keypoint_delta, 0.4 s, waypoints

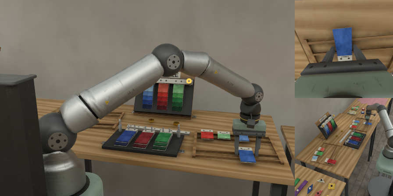R 365 510 1013, 0 100 0, -98 0 19, 60. Base. Camera 533, 0 28 96, 100 1 0

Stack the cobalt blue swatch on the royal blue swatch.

R500494501486500501514500496 B500500500
